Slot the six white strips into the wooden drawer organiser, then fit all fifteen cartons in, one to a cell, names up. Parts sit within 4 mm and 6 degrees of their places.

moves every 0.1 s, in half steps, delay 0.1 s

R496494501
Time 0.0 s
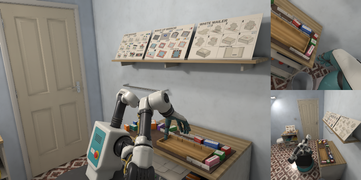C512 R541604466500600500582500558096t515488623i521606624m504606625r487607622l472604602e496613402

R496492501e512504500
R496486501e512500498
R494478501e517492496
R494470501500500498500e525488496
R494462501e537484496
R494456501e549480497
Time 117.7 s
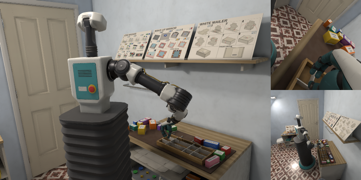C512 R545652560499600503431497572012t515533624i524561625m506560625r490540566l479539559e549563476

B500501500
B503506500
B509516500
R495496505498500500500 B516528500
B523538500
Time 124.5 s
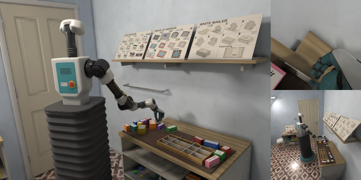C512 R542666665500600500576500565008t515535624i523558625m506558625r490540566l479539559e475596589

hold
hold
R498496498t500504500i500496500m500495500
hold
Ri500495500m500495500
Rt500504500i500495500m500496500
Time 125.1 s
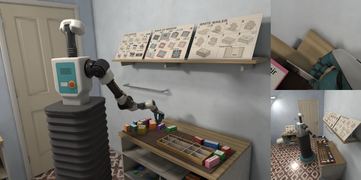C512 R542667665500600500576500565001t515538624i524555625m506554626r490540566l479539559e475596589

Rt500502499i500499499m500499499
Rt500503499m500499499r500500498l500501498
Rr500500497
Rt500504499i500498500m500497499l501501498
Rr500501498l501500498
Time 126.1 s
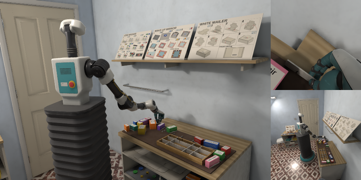C512 R542664665500600500576500565000t515538624i524554626m507553625r490541562l479539556e475597586

R509414441503524496500
R513436417503534494500
R515464403505540493500
R516488397503544492500
R518496397503544492500
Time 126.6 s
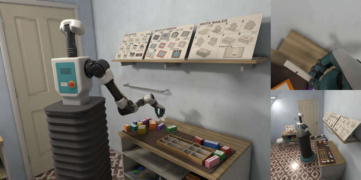C512 R544650649504600503589495546000t515538624i524554626m507553625r490541562l479539556e477601566

R517498399501544492500
R515498399502544490500
R515496399502544490500
R515496399501544492500
R517496401499544492500
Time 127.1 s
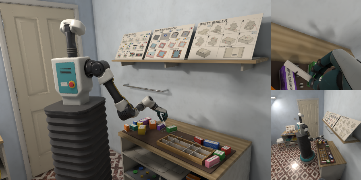C512 R549650623513599502599487508000t515538624i524554626m507553625r490541562l479539556e478601549

R517498401499544492500
R515498401497544491500
R515498401497542491500t501504499i499498499r500500499
R517498403497544491500
R517498403497544491500
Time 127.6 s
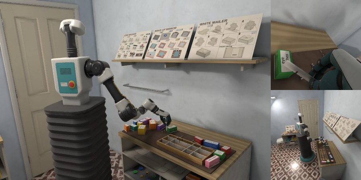C512 R553650599519598495594481474000t516538624i524553625m507553625r490541562l479539556e482596537

R517496403495544491500
R517498401495544491500
R519498404495544493500
R519500404495544493500
R516506407493542493500
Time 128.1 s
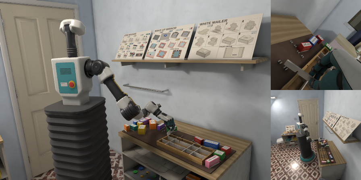C512 R557650578521597486580475446000t516538624i524553625m507553625r490541561l479539556e487590530

R516516411493540493500
R512530435495530495500
R509540457496520497500
R501532482
hold
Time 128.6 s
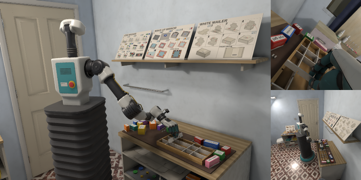C512 R560656561521595477563469429000t516538624i524554625m507553625r490541561l479539556e487591530

hold
hold
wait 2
R499498504
hold
hold
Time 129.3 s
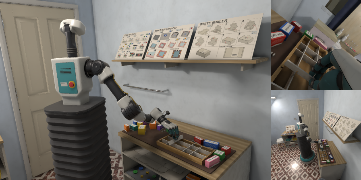C512 R560658561521595477563469429000t516538624i524554625m507553625r490541561l479539556e486591531

R499496504
hold
hold
hold
R498500500496496497500
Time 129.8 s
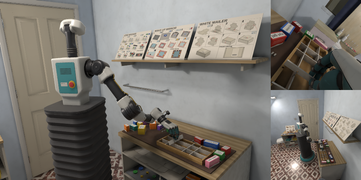C512 R560658561521595477563469429000t516538624i524554625m507553625r490541561l479539556e486592531

R498504500492492497500
R496506499492492497500
R496506501
R497502504
R497502506
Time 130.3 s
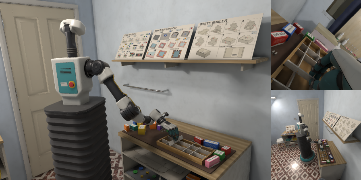C512 R560659561523594474565465432000t516538624i524554625m507553625r490541561l479539556e484593532

R495500505504500503500
R496500501507500505500
R500498498512500512500
R507498495518500517500
R509498493523500522500
